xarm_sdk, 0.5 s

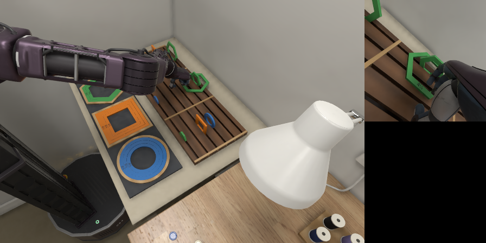R 550 -251 906, -2 1 -100, 96 -29 -2, 24, tips 14 14 91, 14 64 91, 5 37 62, -8 34 55, -18 32 50. Base. Camera 78 -711 1567, 42 40 -82, 68 -73 -1
arm.set_servo_cartesian([549.5, -250.9, 905.7, -179.0, -0.2, 73.4])
arm.set_gripper_position(254)
arm.move_thumb(13.6, 13.8, 90.8)
arm.move_index(13.7, 64.4, 91.4)
arm.move_middle(5.1, 36.7, 62.3)
arm.move_ring(-8.2, 33.7, 55.1)
arm.move_little(-18.2, 32.4, 49.9)
base.move(0.0, 0.0, 0.0)

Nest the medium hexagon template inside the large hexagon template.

arm.set_servo_cartesian([560.9, -253.6, 906.1, -179.8, -0.2, 72.4])
arm.set_gripper_position(170)
arm.move_thumb(13.7, 19.2, 90.8)
arm.move_index(13.9, 57.4, 91.4)
arm.move_ring(-8.2, 33.8, 54.8)
arm.move_little(-18.1, 32.3, 49.7)
